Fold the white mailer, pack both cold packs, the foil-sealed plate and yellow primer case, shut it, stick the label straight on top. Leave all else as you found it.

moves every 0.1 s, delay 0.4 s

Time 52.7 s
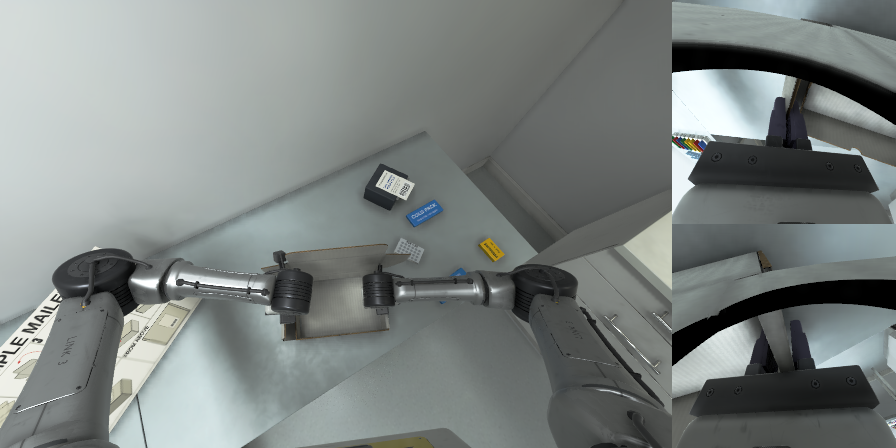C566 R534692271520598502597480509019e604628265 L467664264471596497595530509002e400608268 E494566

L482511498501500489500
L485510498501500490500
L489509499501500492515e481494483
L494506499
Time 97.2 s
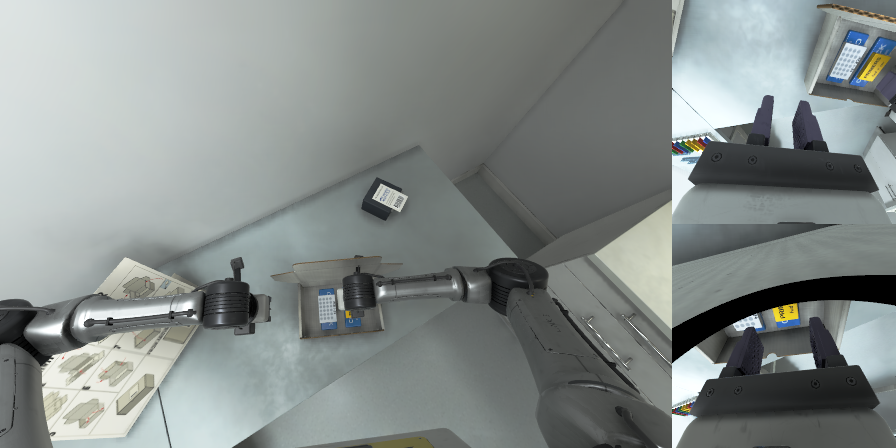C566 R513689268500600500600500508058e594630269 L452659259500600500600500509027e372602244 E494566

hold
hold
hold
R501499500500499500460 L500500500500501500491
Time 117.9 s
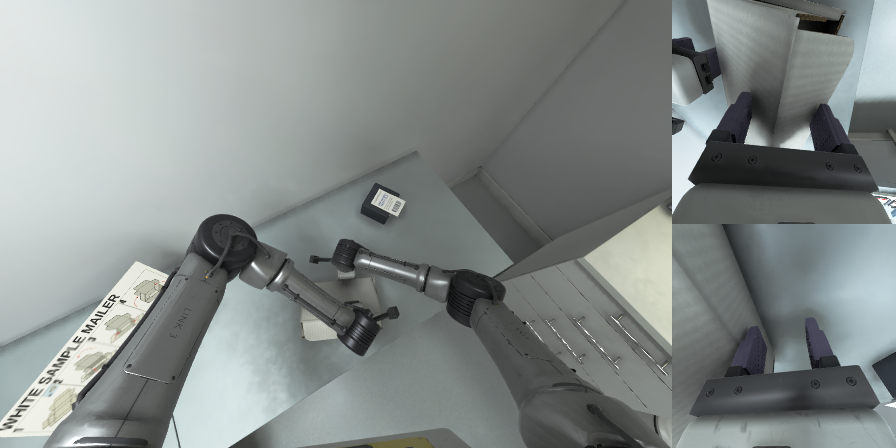C566 R508714299500600501491499600050e576640265 L512689257498598520509520402073e448606282 E494566

L499503506507500501500
L499504505506500501500
L499506505e499506496
L499508505e495510494
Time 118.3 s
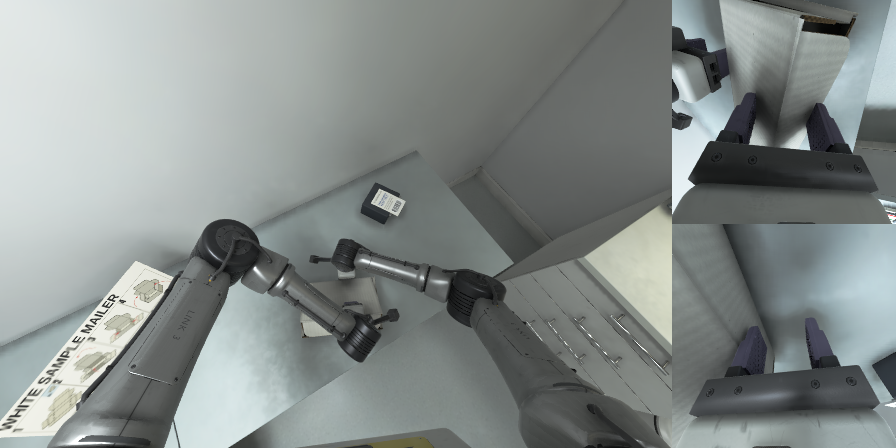C566 R508714299500600501491499600050e577640265 L511690258498596528509529405063e449608281 E494566

L499511503499500500500e492513493
L499515500496500499507e491513493
L499516500494500499500e493511494
L499517499494500500511
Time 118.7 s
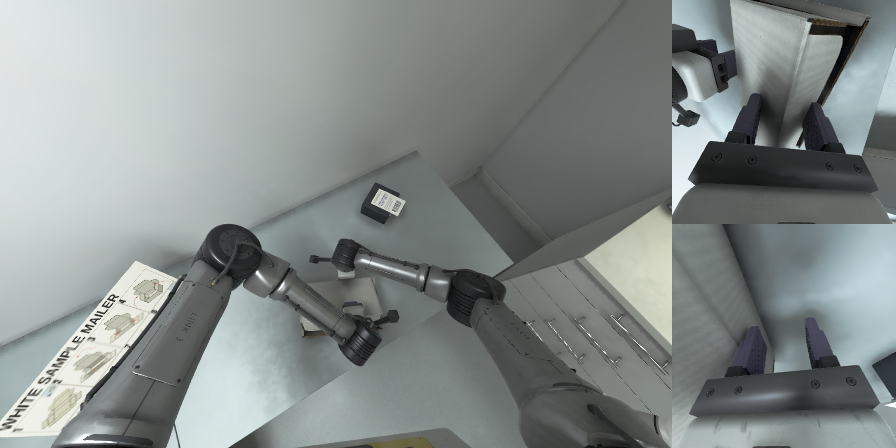C566 R508714299500600501491499600050e576640265 L511691260497593535509536407053e449611279 E494566

L500517498
L500517498
hold
L499506501499500500500
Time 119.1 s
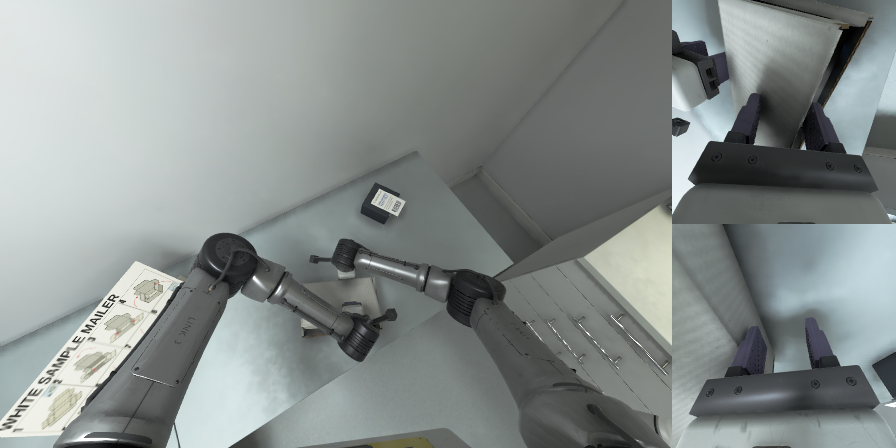C566 R508714299500600501491499600050e577640265 L511695260497595531509531405054e446615277 E494566

hold
hold
R502489503500500500481 L499503498496500500510
R506477506 L500504494493500499526
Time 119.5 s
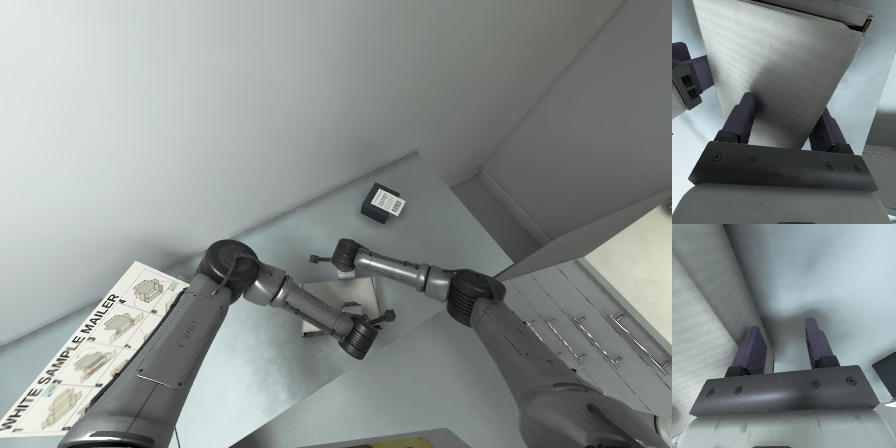C566 R508714299500600501491499600049e577640265 L511701259497596529509529405065e446618275 E494566

R520470509502502500500 L501506490492500499500
R536471508504503500500 L501507488493500499500
R551478505506504500500e551484495 L501510488494500500500
R558484503507505500500 L501512490
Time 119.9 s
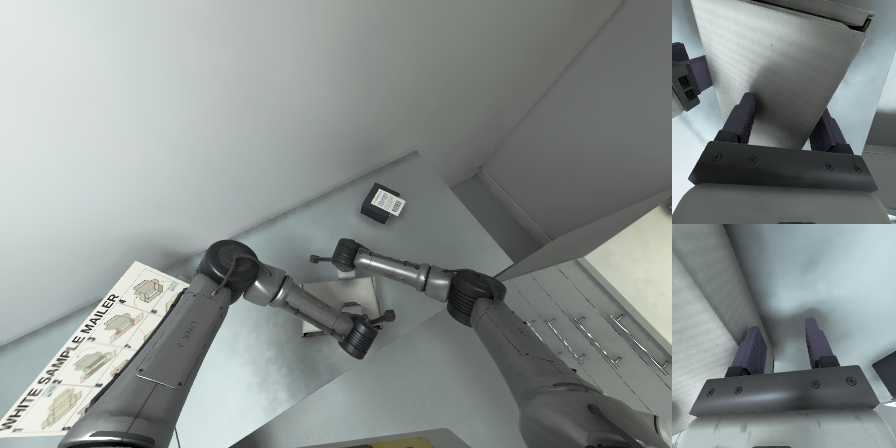C566 R508712299500600501491499600050e577639265 L511701259497596528509528404066e446618275 E494566

R561488501507505500500 L501514491
R561489500507505500500 L501515492e498513490
R561488500507505500500 L501513495e495514489
R560487501507505500500 L500510498e495511490
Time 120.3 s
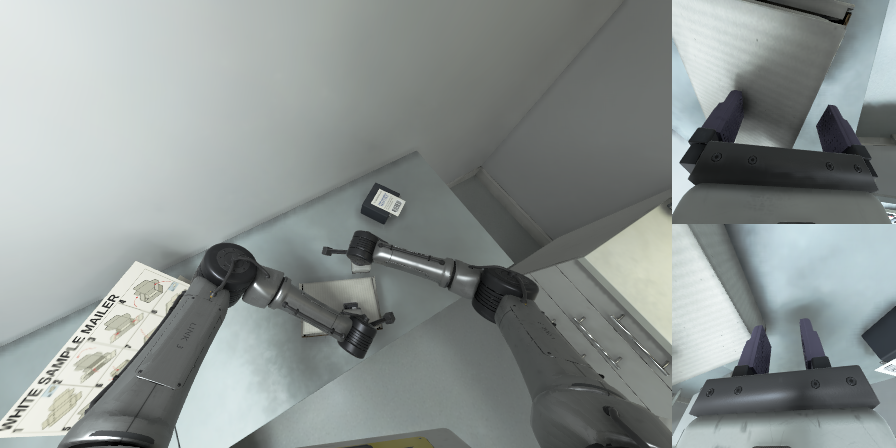C566 R521701302500600506495494600034e593634265 L512703255498598519509520402092e445620273 E494566

R556488501507505500500 L500506498e497506494
R552490501508504500500 L500501498
R545493500514502498500 L500488498
R540494498520499497500 L499476498498498499460
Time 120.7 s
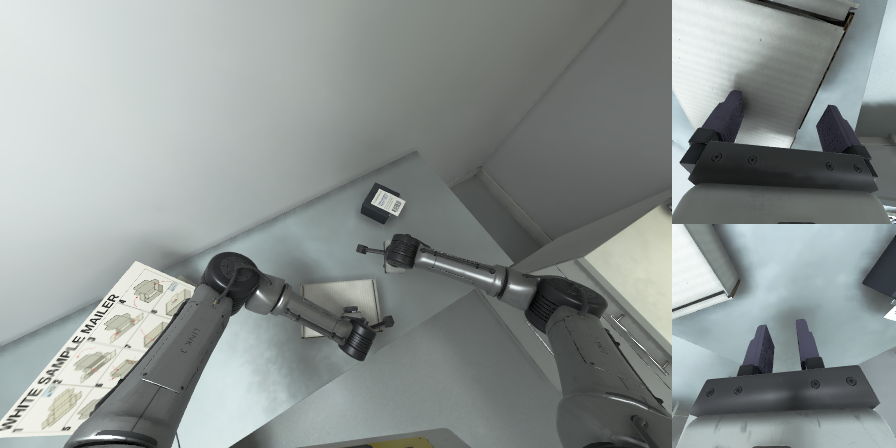C566 R547696302501599517502483599030e615626257 L512709253498598519509519402092e445625270 E494566

R538494497526497496500 L496470498498492499460
R541493497529496495500 L493472497498484498460
R543492496530496495500 L491478497498478498460e483500499
R543491497530496495500 L489484497497475498460e482503496
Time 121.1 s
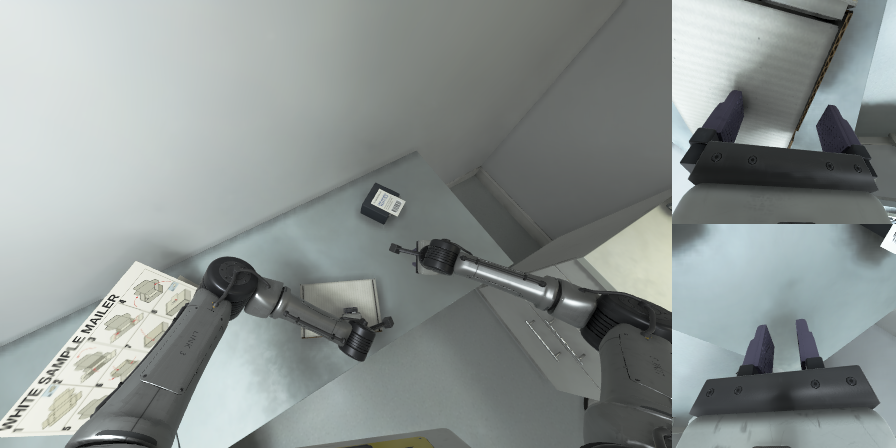C566 R569691303503595530507469595030e630616247 L512708252498598518509518402091e444626269 E494566

R542491497530495496500 L489486498497474498465e481505493
R540491498530494497500 L489487497498474498500e481507491
R532494501526488501500 L489487497498474498500e481507491
R523499504521482504500e504495495 L489487497497475497500e481507491
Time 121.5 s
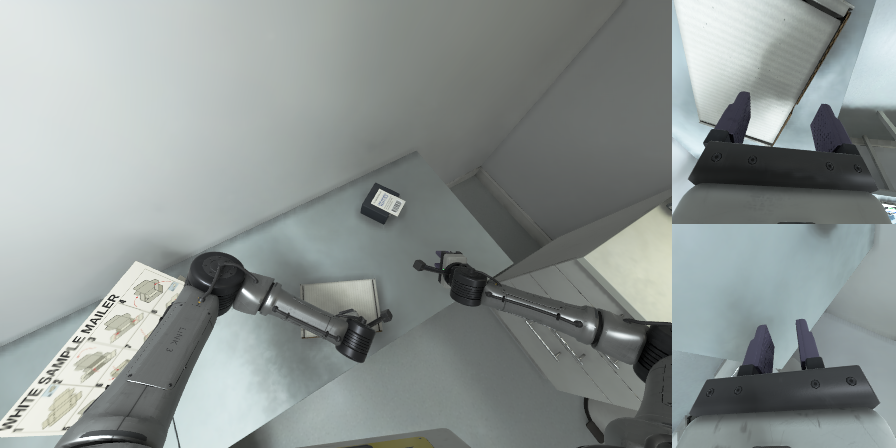C566 R586688301506576565500435576030e641610233 L509697251497599515529515405071e438624270 E494566

R515503507516477506500e501495508 L489486498497475497500e481506490
R509506509513474507500e497499518 L489487498498474498500e482507488
R506507509511472508500e493505520 L490487497498474498500e483507488
R505507508510472508500 L490487497497474497500e482506488
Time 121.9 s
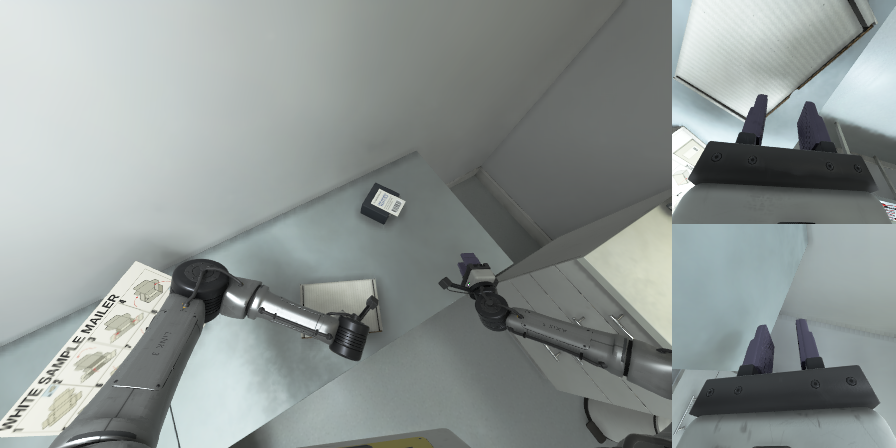C566 R602685301500543590492410543030e645605223 L505691250496599510563510423036e430627267 E494566

R505507507509472508500 L489487498497475497500
R505508506509474508500 L490488498498477498500
R504507504507478506500 L493490498498482499500
R503505503505484504500 L495493498499487499500
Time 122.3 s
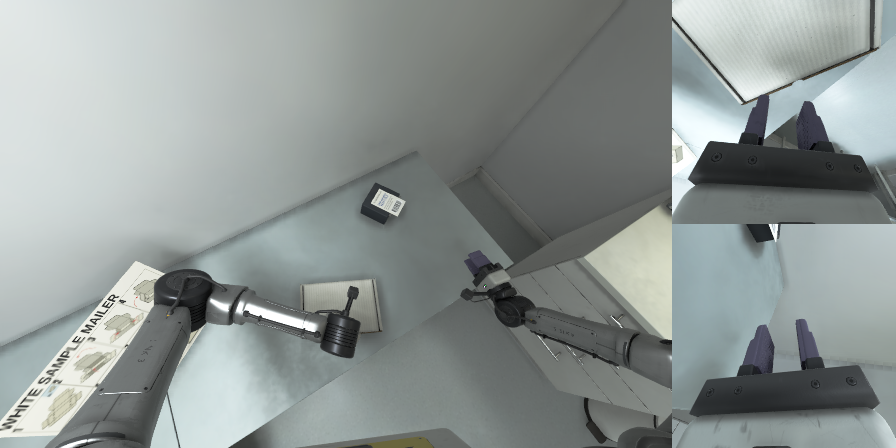C566 R608687304464523591489403520030e644605229 L500685249497600505587505451036e422629262 E494566

R503502502503492502500 L497497499499493499500
hold
L500500500500500500500
hold
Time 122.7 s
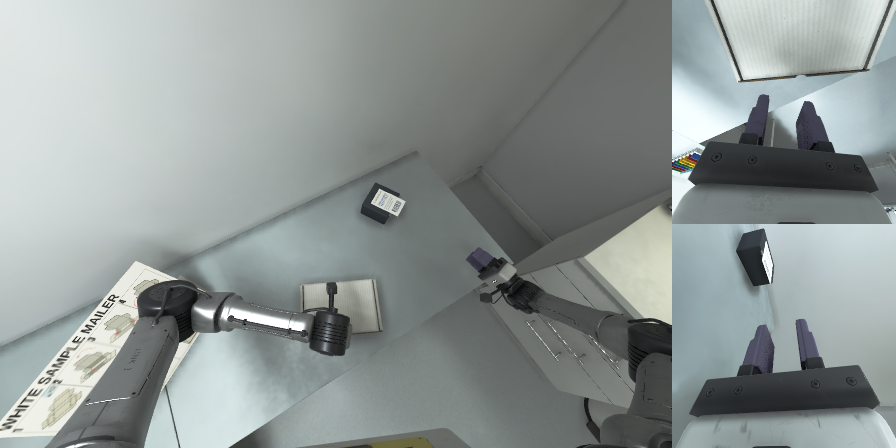C566 R610690306432506573495400504030e637614237 L496680248500600501598501482036e416631258 E494566

hold
B508503509
B521509524
R497499504500500501500 B536515541
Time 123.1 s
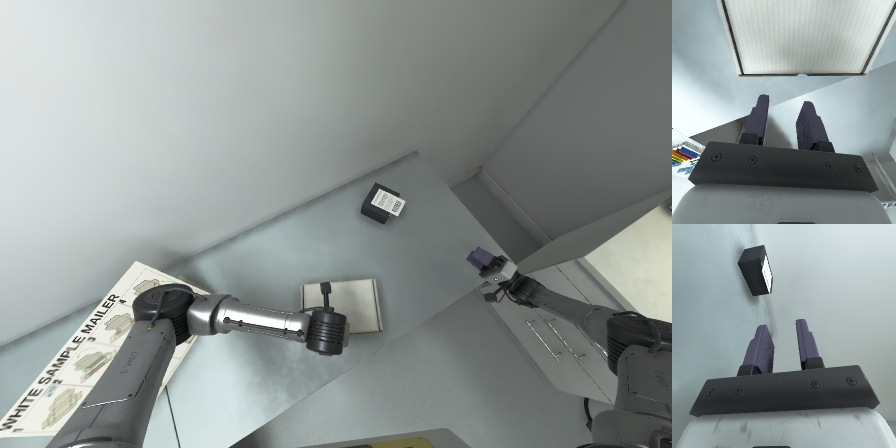C566 R611691307426503568497400501030e634617239 L496679248500600500599500488036e414632256 E494566

R495499506 B546518552
B548517555
B543513549
B531507535
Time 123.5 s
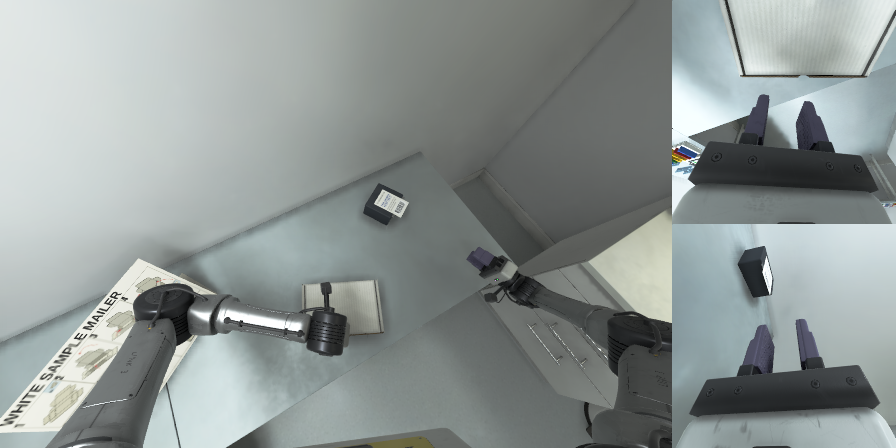C567 R612691306427504568496400502030e634617240 L496679247500600500599500488036e414632257 E494566

B514503516
hold
hold
hold
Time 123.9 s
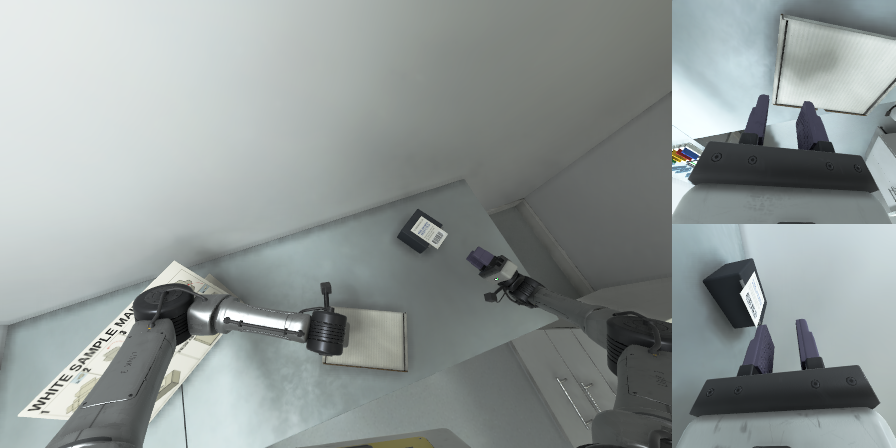C566 R610691307427502568498400501030e634617239 L495679248500600500599500488036e414632256 E494566

hold
hold
hold
hold
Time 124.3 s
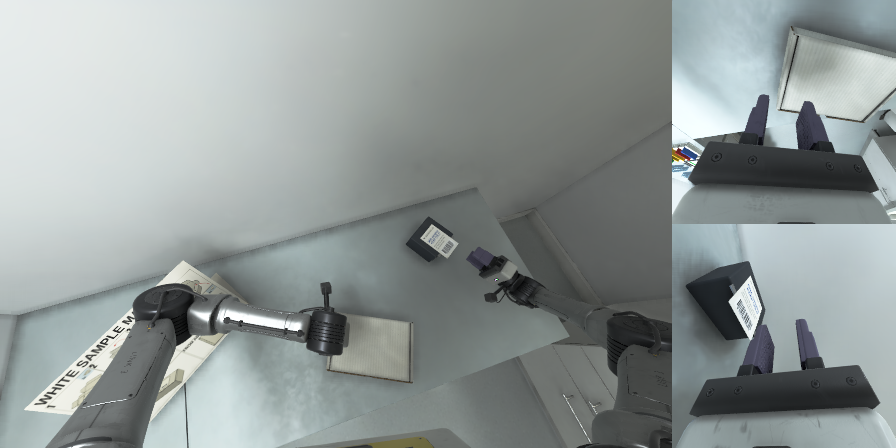C567 R611691306426503568497400502030e634617239 L496679248500600500599500488036e414632257 E494566

hold
R500502500 L500502500
R500508500e500508500 L500508500e500508500
R500517500e500516500 L500516500e500517500
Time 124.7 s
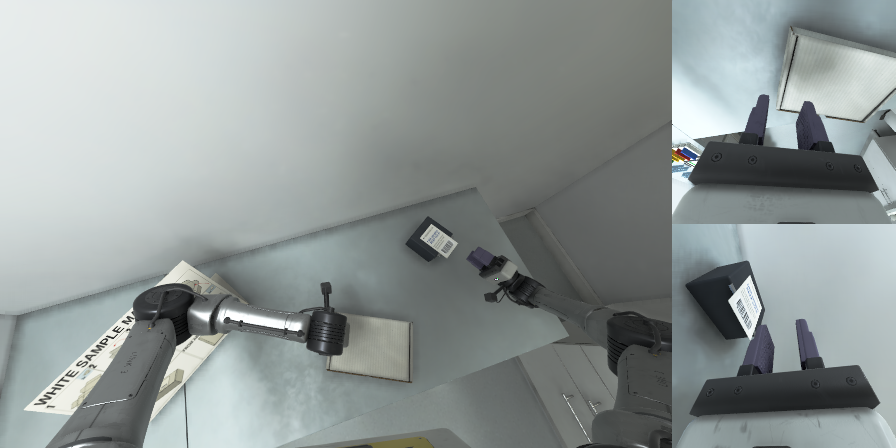C566 R611691307427503568498400502030e634617239 L496679248500600500599500488036e414632256 E494566

R499523500e499523500 L500523500e500523500
R500525500e497525501 L500526499e500523499
R500525500e497525501 L500525500e500522499
R500521500e500521500 L500521500e500521500
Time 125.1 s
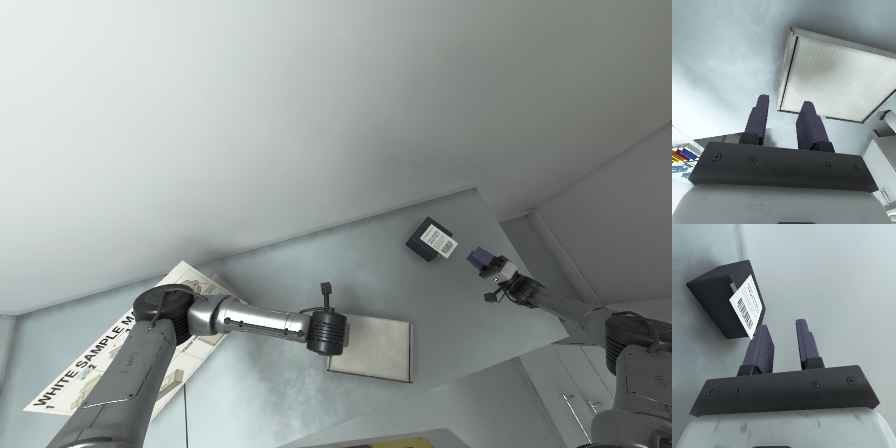C566 R611691307427503568497400502030e633617239 L496679248500600500599500488036e414632256 E494566

R500513500e506512498 L500512500e500517502
L500504500
hold
hold
